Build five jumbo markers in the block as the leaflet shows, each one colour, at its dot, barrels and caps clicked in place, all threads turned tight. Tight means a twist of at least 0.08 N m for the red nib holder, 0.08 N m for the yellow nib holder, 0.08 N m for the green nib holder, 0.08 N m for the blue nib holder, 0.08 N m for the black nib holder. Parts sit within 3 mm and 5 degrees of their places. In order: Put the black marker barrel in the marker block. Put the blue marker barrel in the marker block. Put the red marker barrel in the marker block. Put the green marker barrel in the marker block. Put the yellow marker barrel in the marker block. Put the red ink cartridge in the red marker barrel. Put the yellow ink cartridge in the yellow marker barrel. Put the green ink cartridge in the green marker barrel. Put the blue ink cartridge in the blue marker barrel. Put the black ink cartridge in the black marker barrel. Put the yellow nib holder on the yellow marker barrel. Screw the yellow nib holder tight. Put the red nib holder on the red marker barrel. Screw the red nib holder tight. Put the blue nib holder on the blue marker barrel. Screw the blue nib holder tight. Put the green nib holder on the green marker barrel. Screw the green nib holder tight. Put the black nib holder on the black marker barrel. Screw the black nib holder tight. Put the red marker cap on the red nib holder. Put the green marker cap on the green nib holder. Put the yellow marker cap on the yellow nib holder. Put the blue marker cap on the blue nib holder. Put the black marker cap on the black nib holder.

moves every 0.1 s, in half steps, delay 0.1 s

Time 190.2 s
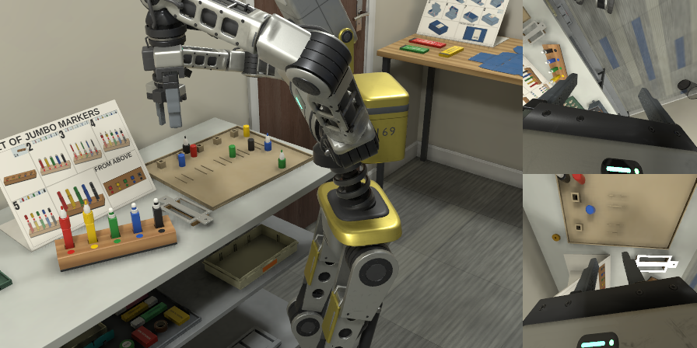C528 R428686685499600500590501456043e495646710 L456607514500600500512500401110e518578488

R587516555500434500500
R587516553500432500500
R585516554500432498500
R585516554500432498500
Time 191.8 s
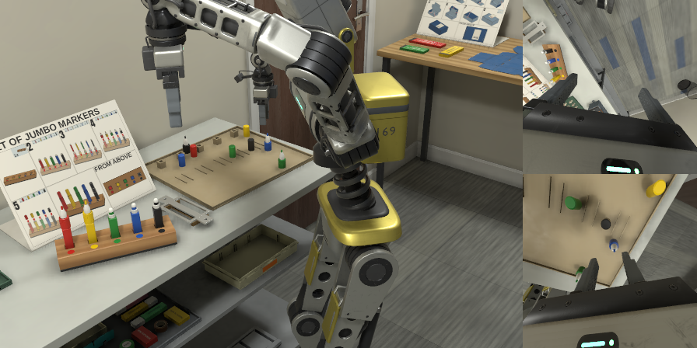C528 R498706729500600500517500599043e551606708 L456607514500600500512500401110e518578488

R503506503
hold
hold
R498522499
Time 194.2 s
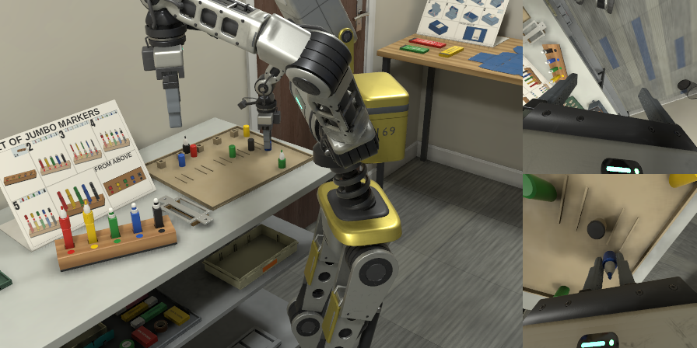C528 R499728730500600500514500599024e539615715 L456607514500600500512500401110e518578488

R471446457500480500500
R455454431500464500500
R446464418500448500500
R443470417500438498500
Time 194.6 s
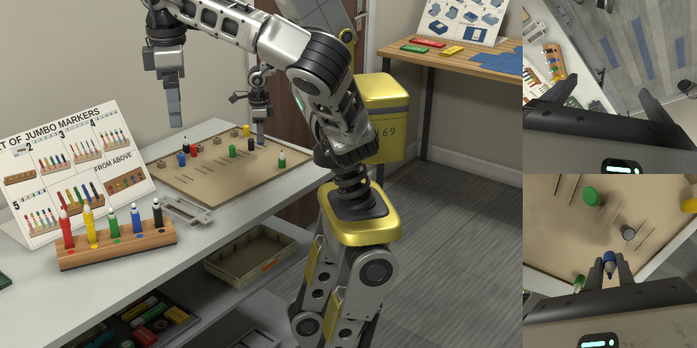C528 R492717719500600501495499600024e543611713 L456607514500600500512500401110e518578488

R443472415498434499500e480520511
R443474415498432500500
R443476415500432502500
R443476415500432500500
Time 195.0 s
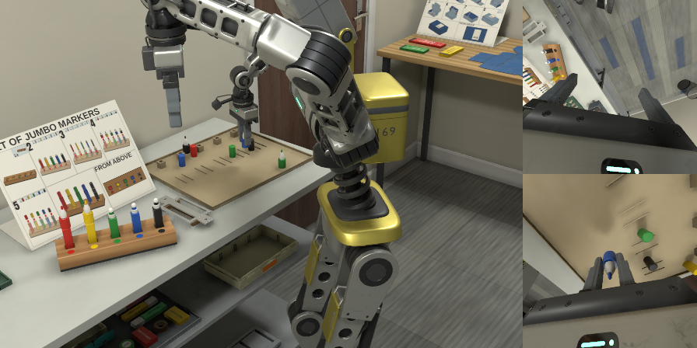C528 R480711701500600500448500585024e538614715 L456607514500600500512500401110e518578488

R443476415500434500500
R442478413498434500500
R442480413500432500500
R443480415500432500500
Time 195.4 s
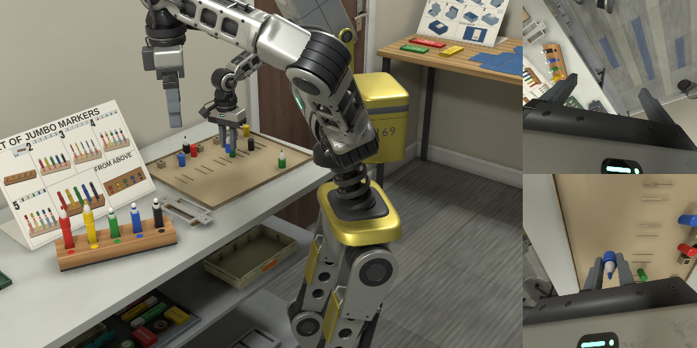C528 R468706682500600500413500550024e527623717 L456607514500600500512500401110e518578488

R443480415500434500500
R441480415500434500500
R440480413500434500500
R442482413500434500500e402556460
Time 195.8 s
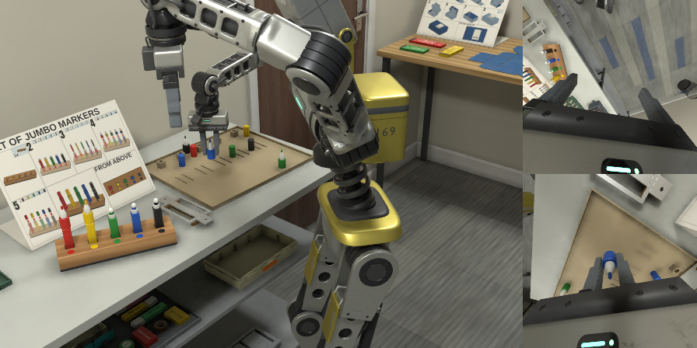C528 R455702664500600500400500501024e508638716 L456607514500600500512500401110e518578488

R443482415500432500500
R443482415500432500500
R442484413498434500500
R442484413498434500500
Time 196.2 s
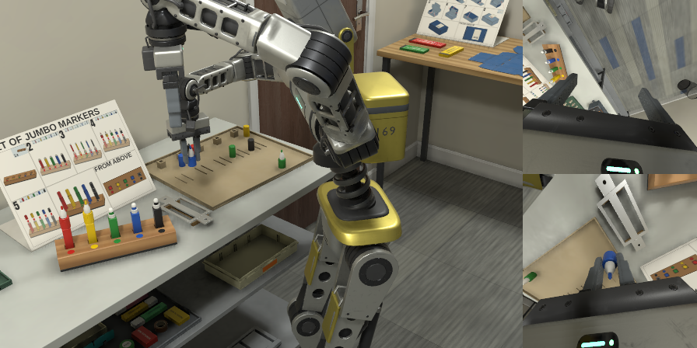C528 R443698646500600500412500453024e488648705 L456607514500600500512500401110e518578488

R443484415500432500500
R442484413500432502500
R442486413500432502500
R442486413500432500500
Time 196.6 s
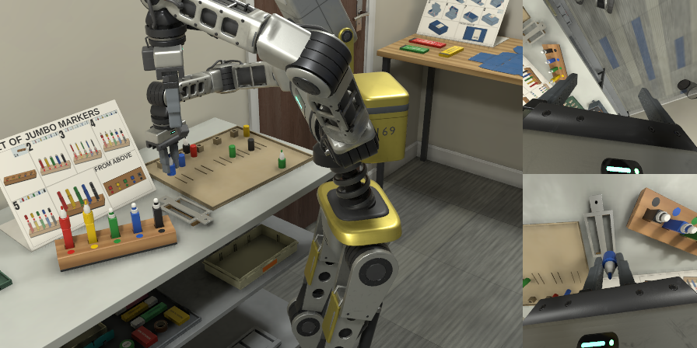C528 R430695627500600500445500416024e470652689 L456607514500600500512500401110e518578488

R440488413498434500500
R440490413499436502500
R443496415499444502500
R446500418499454502500
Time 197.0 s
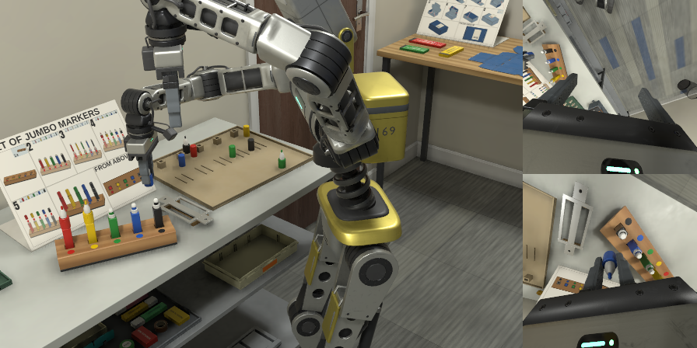C528 R418692608500600500490500400024e459650670 L456607514500600500512500401110e518578488

R459512440500472502500
R475522463500486502500
R489518486
R495506497498500500500
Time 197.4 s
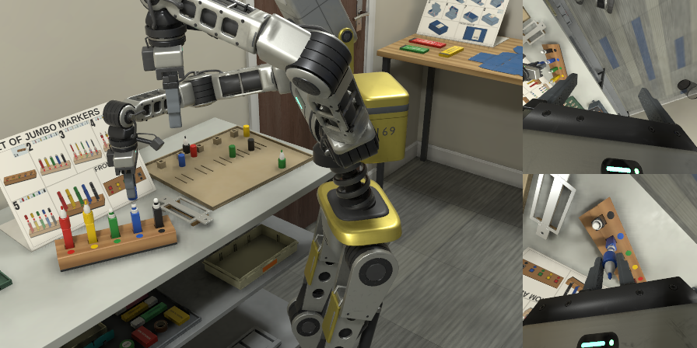C528 R410695597500600501509501400024e454648654 L456607514500600500512500401110e518578488

hold
R500500500
R502502500
R504508499
R504516499
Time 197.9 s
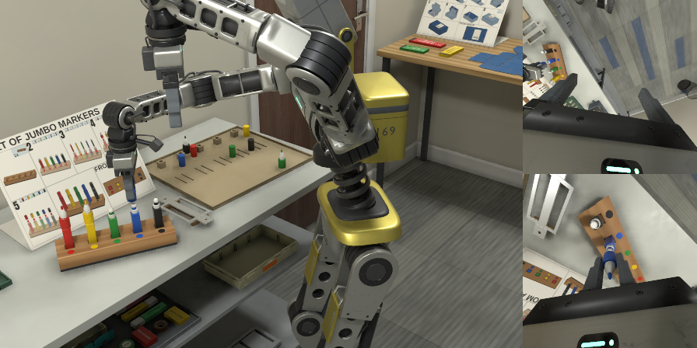C528 R410696597500600500509500400024e454648654 L456607514500600500512500401110e518578488

R502522500
R500524500
R500524500
R500522500
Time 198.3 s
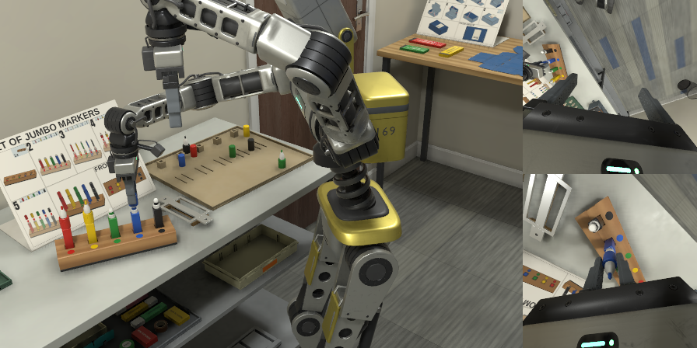C528 R411700597500600500509500400024e454650654 L456607514500600500512500401110e518578488

R500516500
R500510500500506500500
R500506500500544498500
R500506500500584498500
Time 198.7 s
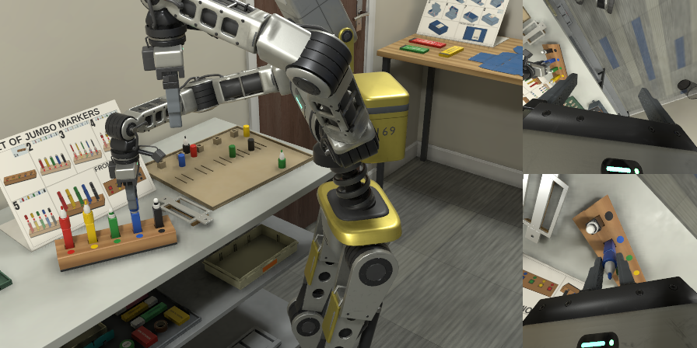C528 R411703597500600500507500400024e455651654 L456607514500600500512500401110e518578488

R502506500500604500500
R502506500500608500500
R500506500500608500500
R500506500500608498500e505520495
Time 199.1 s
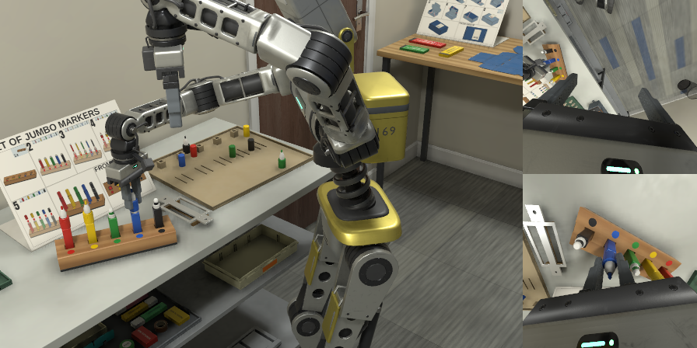C528 R411703597500600500442500418024e455653653 L456607514500600500512500401110e518578488

R500506500500608500500
R500506502500610500500
R500506502500610500500
R500506500500608500500
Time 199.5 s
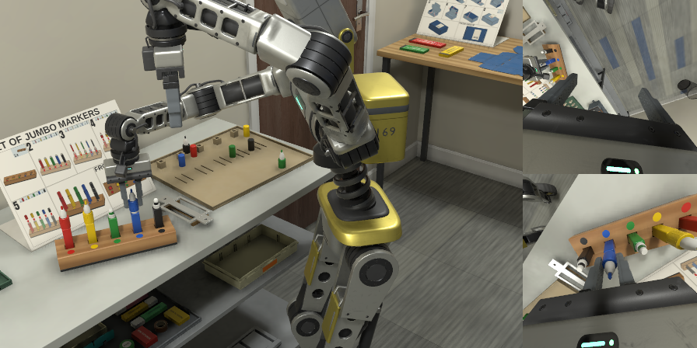C528 R410703597500600500401500483024e456656652 L456607514500600500512500401110e518578488

R502506500500608500500
R500506500500610500500
R500506500500608500500e508522492
R500506500500608500500
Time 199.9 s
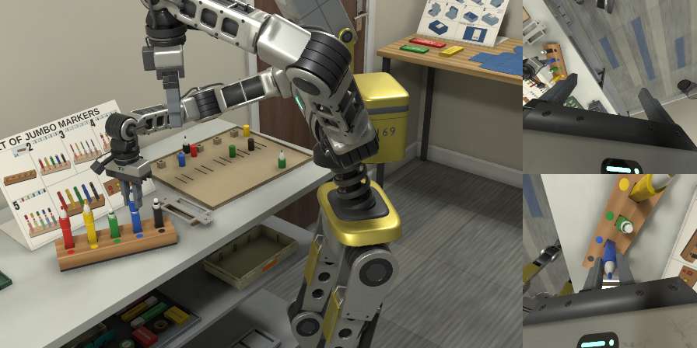C528 R410703597499600500419500559024e456658652 L456607514500600500512500401110e518578488

R500506502500608500500
R500506502500610500500
R500506500500610500500
R502508500500608500500
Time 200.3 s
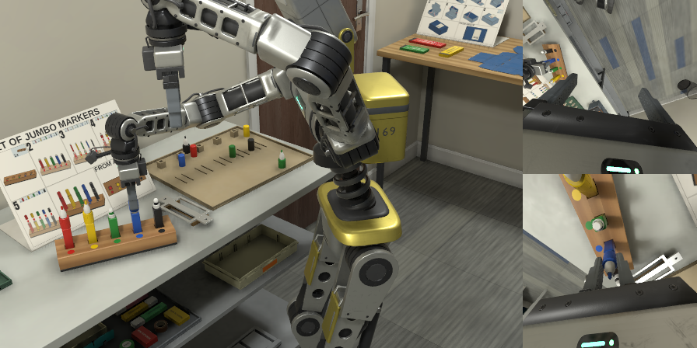C528 R410703597500600500485500599024e458662650 L456607514500600500512500401110e518578488

R500508500500608500500e503508497
R500508502500608498500e501506498
R500508502500610498500e500502500
R500508500500610500500e502504500
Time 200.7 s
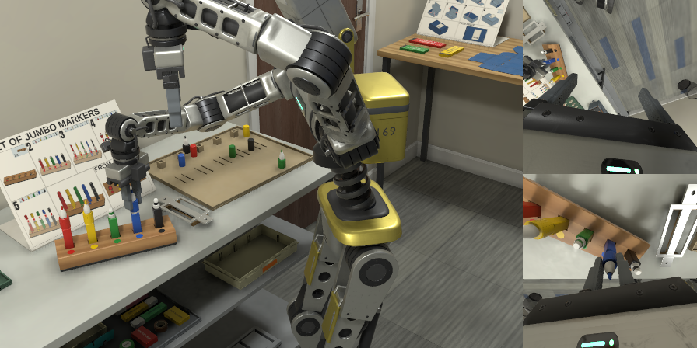C528 R410703597500600500559500581024e458664649 L456607514500600500512500401110e518578488

R500508500500608500500e500500502
R500508500500608498500e502504500
R500508502500608498500
R500508502500602500515
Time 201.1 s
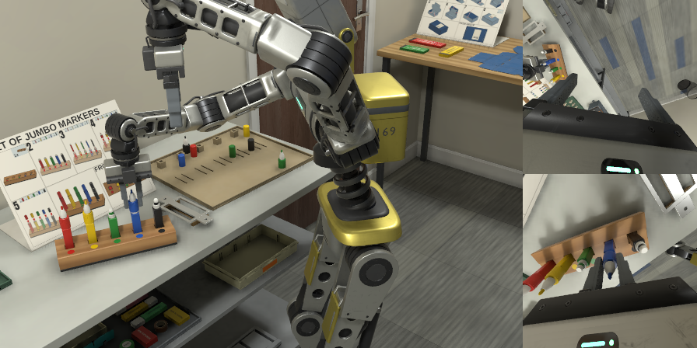C528 R410703597500600500599500514024e458664649 L456607514500600500512500401110e518578488

R502508500500566500500
hold
R500500500
R500498500500494500500
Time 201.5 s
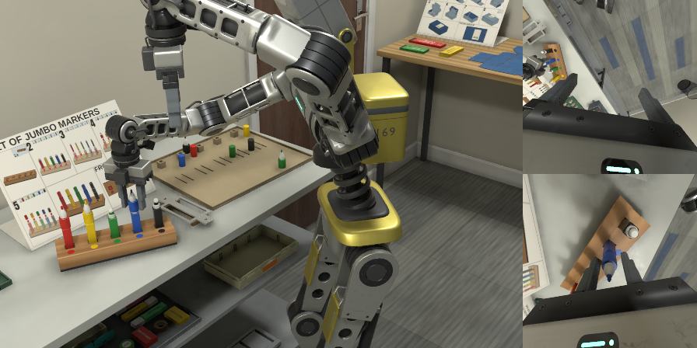C528 R411704597500600500594500466039e459666647 L456607514500600500512500401110e518578488

R500498500500456500500
R500500500500412500500
R500500502500392500500
R498500500500390500500
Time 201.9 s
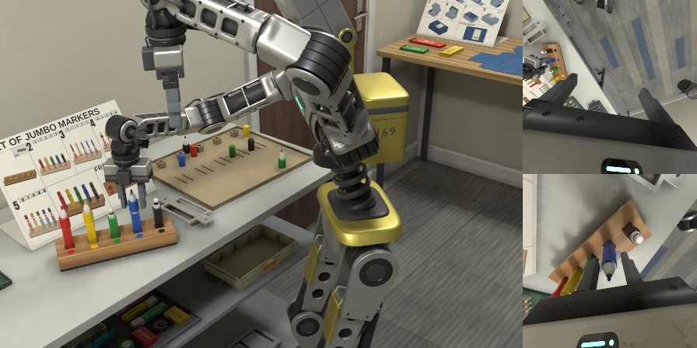C528 R411704597500600500600500498039e459664649 L456607514500600500512500401110e518578488

R500500500500388500500
R500500500500388500500
R500500500500388500500
R498498500500390500500
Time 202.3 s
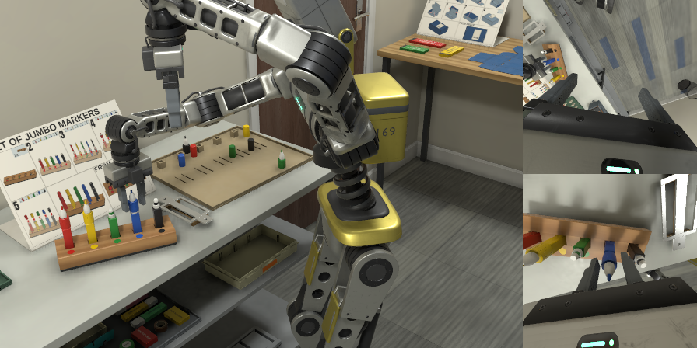C528 R411704597500600500569500572039e457660651 L456607514500600500512500401110e518578488

R500500500500390500500
R500500500500388500500e499492504
R500500500500388500500
R500500500500388500500
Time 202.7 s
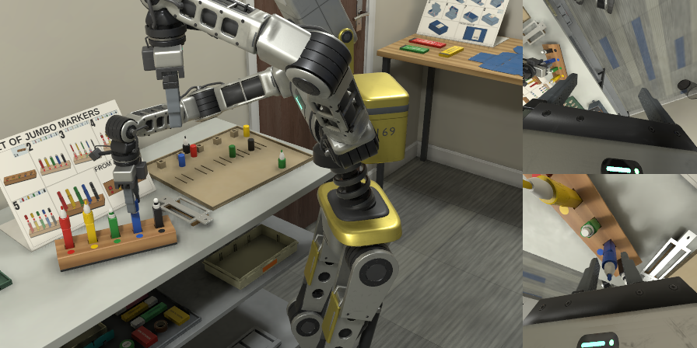C528 R411704597500600500495500600039e456657652 L456607514500600500512500401110e518578488

R500500500500388500500
R500500500500388500500
R500500500500390500500
R500500500500390500500
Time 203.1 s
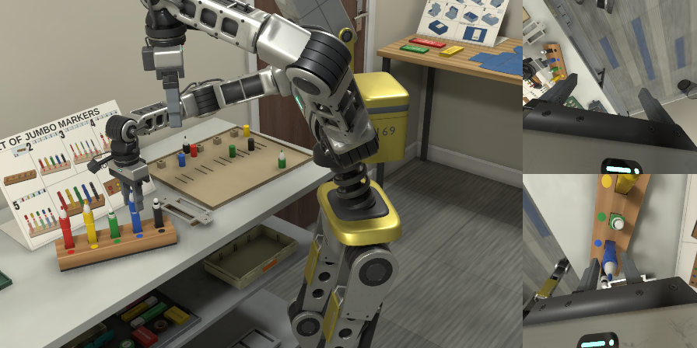C528 R411704597500600500423499564039e456655653 L456607514500600500512500401110e518578488

R500500500500388500500
R500500500500388500500
R500500500500388500500
R500500500500388500500
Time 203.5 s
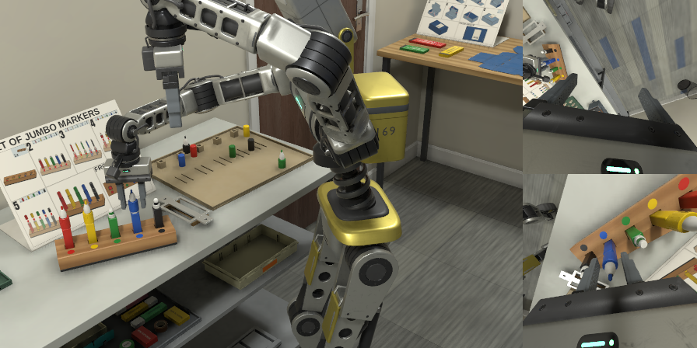C528 R411704597499600500401499487039e455652654 L456607514500600500512500401110e518578488

R500500500500390500500
R500498500500390500500
R500500500500388500500e500500502
R500500500500388500500
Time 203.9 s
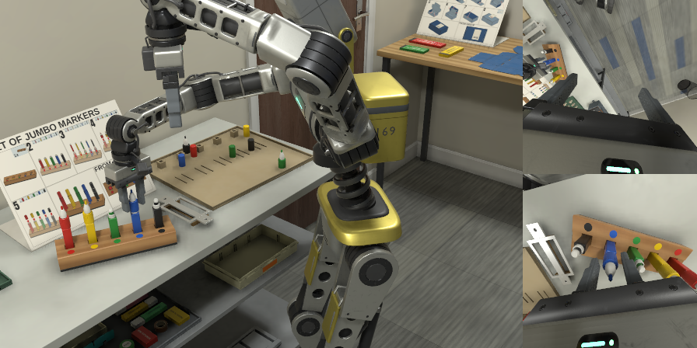C528 R411704597499600500442499419039e454649655 L456607514500600500512500401110e518578488

R500502500502388500500
R500500500502390500500
R500500500500390500500
R500498500500396500500
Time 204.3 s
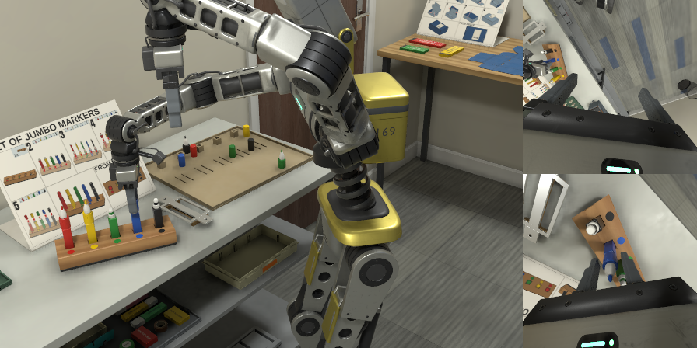C528 R411704597500600500520500402039e454648655 L456607514500600500512500401110e518578488

R500500500500434500500
R500500500500474500500
R500500500
R500500500500500500480
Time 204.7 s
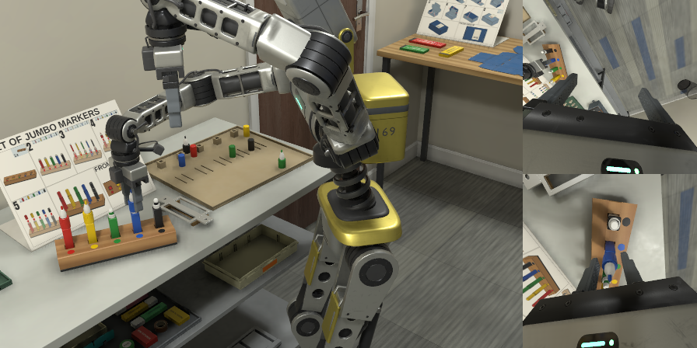C528 R411704597500600500565500424039e454647655 L456607514500600500512500401110e518578488

hold
hold
hold
hold
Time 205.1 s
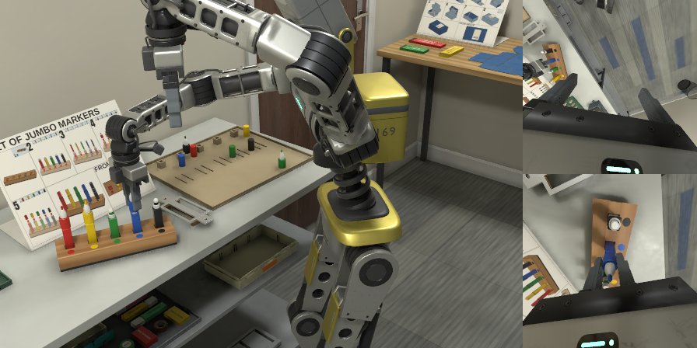C528 R411704597500600500565500424024e454647655 L456607514500600500512500401110e518578488

R500500500500500500494
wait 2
R500500500500546500500
R500500500500592500500
R500500500500610500500
R500500500500612500500
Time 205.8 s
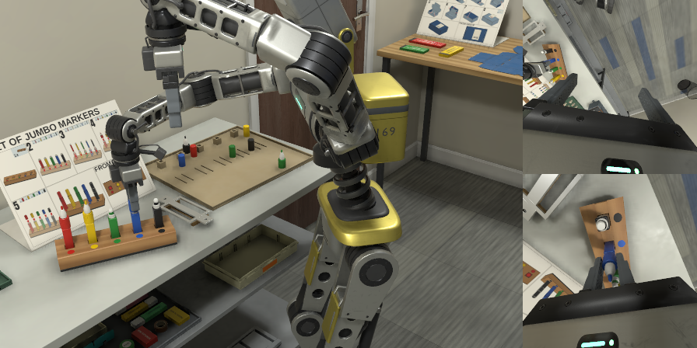C528 R411704597500600500527500404024e454648655 L456607514500600500512500401110e518578488

R500500500500612500500
R500500500500612500500
R500500500500612500500
R500500502500612498500
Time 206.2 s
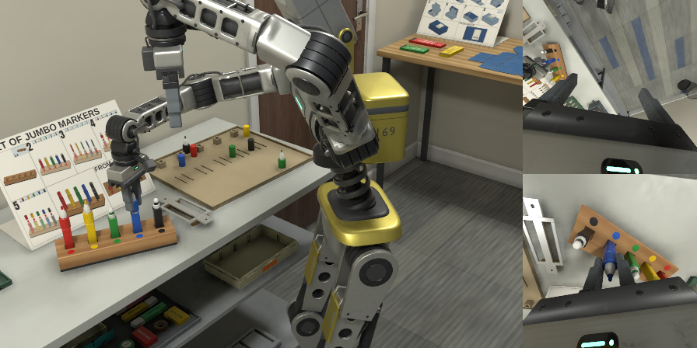C528 R411704597500600500448500415024e454649655 L456607514500600500512500401110e518578488

R500500502500612498500e503516497
R500502502500612500500
R502502500502610500500
R500502500502610500500
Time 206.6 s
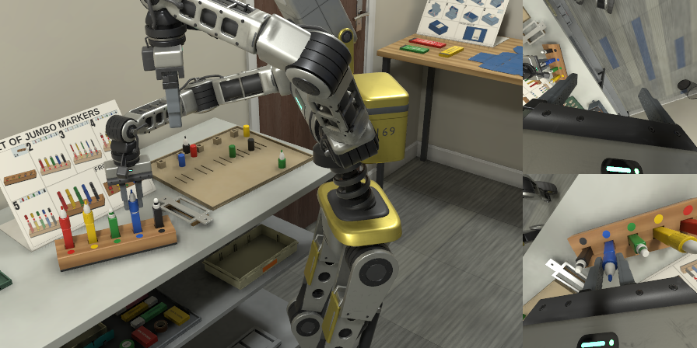C528 R410704597499600499402499480024e455652654 L456607514500600500512500401110e518578488

R500502500500612498500
R500502502500612498500
R502502501500612500500
R502502500500612500500
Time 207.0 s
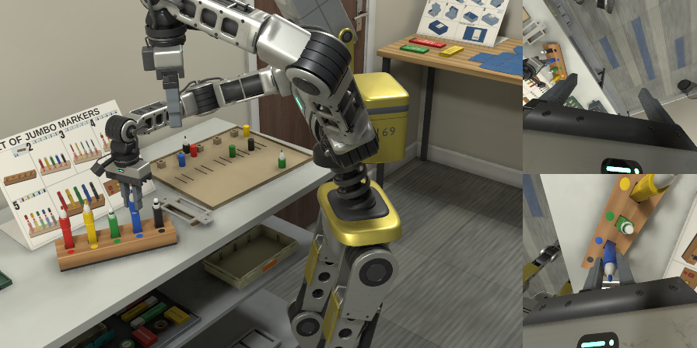C528 R410704597500600500419500558024e455654654 L456607514500600500512500401110e518578488

R502502500500612498500
R500502500500610498500e504518491
R500502500500610500500
R502502500500612500500
